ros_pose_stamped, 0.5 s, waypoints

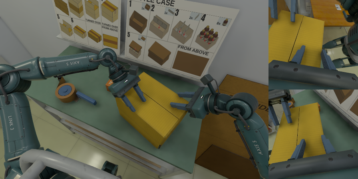R 489 -102 209, 20 74 -65, 96 -26 -1, 50. L 409 37 209, -24 -67 -70, -94 34 0, 50. Base. Camera 167 -62 679, 52 24 -82, 41 -91 -1
right_pose: {position: {x: 0.4886, y: -0.1020, z: 0.2094}, orientation: {x: -0.722, y: -0.550, z: -0.333, w: 0.257}}
right_gripper: {position: 0.0503}
left_pose: {position: {x: 0.4086, y: 0.0367, z: 0.2093}, orientation: {x: 0.531, y: -0.755, z: 0.221, w: 0.314}}
left_gripper: {position: 0.0503}
base: {forward: 0.0000, left: 0.0000, turn_left: 0.000}

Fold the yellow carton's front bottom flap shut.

right_pose: {position: {x: 0.4835, y: -0.0912, z: 0.2125}, orientation: {x: -0.690, y: -0.584, z: -0.319, w: 0.284}}
left_pose: {position: {x: 0.4085, y: 0.0367, z: 0.2055}, orientation: {x: 0.532, y: -0.757, z: 0.215, w: 0.313}}
left_gripper: {position: 0.0501}
base: {forward: -0.0002, left: -0.0001, turn_left: 0.000}
